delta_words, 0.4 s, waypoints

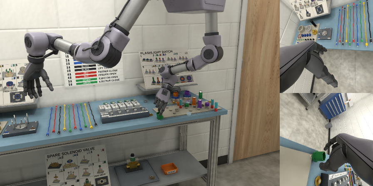R 102 491 1281, -41 91 5, -11 0 -99, 28, tips 15 16 124, 23 76 126, 5 44 74, -11 40 66, -27 38 59. L -431 260 963, 32 93 -19, 78 -37 -51, 96, tips 15 12 123, 26 -105 124, 5 -106 125, -16 -106 122, -40 -102 103. Base. Camera 1402, -1 28 96, 100 3 0

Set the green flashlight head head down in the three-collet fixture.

R down 12 close 9t500505500i500491500m500500499r500500500l500500500 B500500500
